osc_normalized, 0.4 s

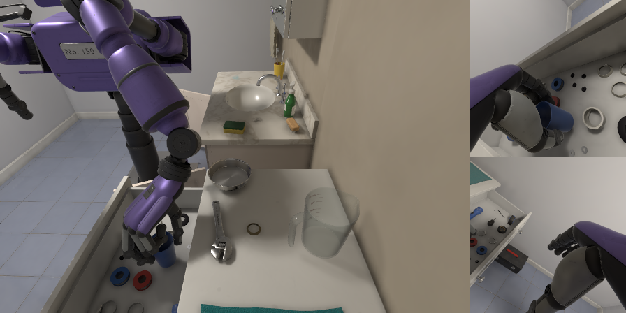R 763 52 1133, 0 0 -100, 100 0 0, 168, tips 26 -19 216, 37 182 218, 7 183 219, -22 184 213, -49 181 180. L 862 440 777, 20 15 -97, -59 81 0, 62, tips 26 -36 218, 42 -124 220, 11 -125 220, -17 -71 114, -37 -69 103. Camera 1263 706 1428, -79 -6 -60, -5 100 -4

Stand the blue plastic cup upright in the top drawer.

[0.000, 0.000, 0.000, 0.000, 0.000, 0.000, -1.00, 0.000, 0.000, 0.000, 0.000, 0.000, 0.000, 0.000, 0.000, 0.000, 0.000, 0.000, 0.000, 0.000, 0.000, 0.000, -0.002, -0.003, -0.083, 0.000, 0.000, 0.000, 0.30, 0.000, 0.000, 0.000, 0.000, 0.000, 0.000, 0.000, 0.000, 0.000, 0.000, 0.000, 0.000, 0.000, 0.000, 0.000]
